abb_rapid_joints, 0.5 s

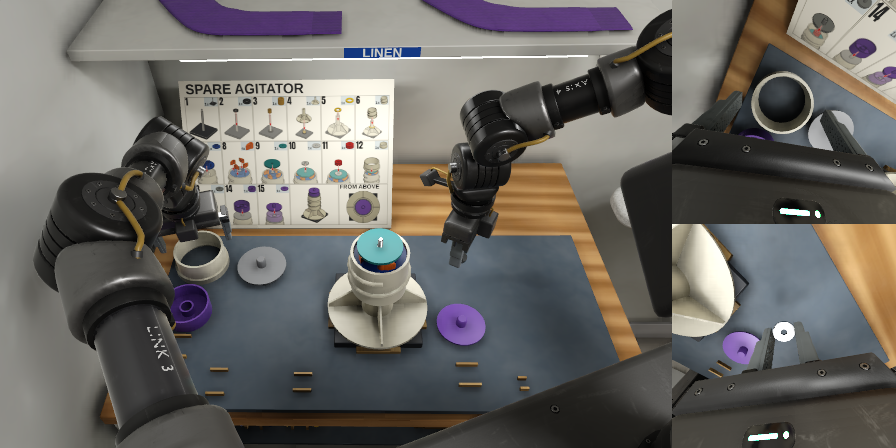R joints 105 19 -125 98 -59 10 -52, 536 -180 82, 0 0 -100, 64 -77 0, 29. L joints 97 15 -128 51 -52 18 -50, 738 263 86, 26 -2 -97, -9 -100 0, 110. Torso joints 696. Base. Camera 27 221 814, 65 -22 -73, -34 -94 -2
T_ROB_R: MoveAbsJ [105.1,19.1,-124.7,98.2,-58.8,9.9,-52.2], vmax, fine, tool0;
T_ROB_R: g_MoveTo 28.6;
T_ROB_L: MoveAbsJ [97.1,14.8,-127.7,51.3,-51.9,18.1,-50.2], vmax, fine, tool0;
T_ROB_L: g_MoveTo 110.0;
Set_torso [696.1];
Set_base [0.0,0.0,0.0];

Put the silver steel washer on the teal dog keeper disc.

T_ROB_R: MoveAbsJ [115.9,17.3,-115.2,111.2,-65.5,17.2,-37.7], vmax, fine, tool0;
T_ROB_R: g_MoveTo 17.7;
T_ROB_L: MoveAbsJ [97.0,14.9,-127.7,51.2,-51.9,18.1,-50.2], vmax, fine, tool0;
Set_base [0.1,0.0,0.0];
